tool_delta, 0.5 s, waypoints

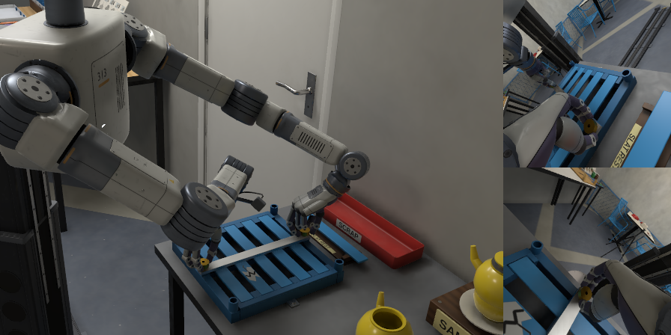R -74 841 1105, 0 100 1, -72 1 -70, 19, tips 12 30 124, 23 64 125, 5 64 125, -10 43 56, -22 42 51. L 178 841 1258, 0 100 -2, 99 0 12, 24, tips 15 -26 125, 24 -66 125, 6 -65 125, -10 -40 66, -21 -39 60. Base. Camera 1663, 2 47 88, 100 -5 0

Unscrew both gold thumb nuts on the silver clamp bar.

R499500500501501532514t502492500i500508500m500507500r500499502l501499501 L500500500500502468480t503471490i498515496m499512495r500500494l501500495 B500500500
